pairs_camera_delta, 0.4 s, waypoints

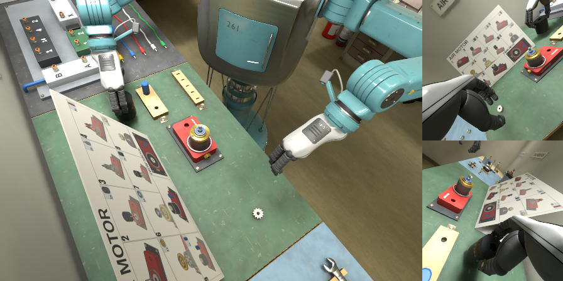R -244 -110 689, -8 54 84, 22 83 -51, 51, tips 15 14 124, 21 80 125, 4 80 125. L 166 46 555, -8 54 84, 85 -41 34, 34, tips 15 -22 125, 24 -71 126, 6 -72 125. Base. Camera 621, 8 -54 -84

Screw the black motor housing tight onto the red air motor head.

R: position x=+49 y=-39 z=-94 rotation rx=+1.1 ry=-8.6 rz=-13.3 grip=-15 thumb thumb_x=+3 thumb_y=+33 thumb_z=-8 index index_x=-1 index_y=-22 index_z=-4 middle middle_x=+1 middle_y=-12 middle_z=-3 | L: position x=+0 y=+0 z=+0 grip=+1 thumb thumb_x=+0 thumb_y=-1 thumb_z=+0 index index_x=+0 index_y=+0 index_z=+0 middle middle_x=+0 middle_y=+0 middle_z=+0 | base forward=+0 left=+0 turn_left=+0.0
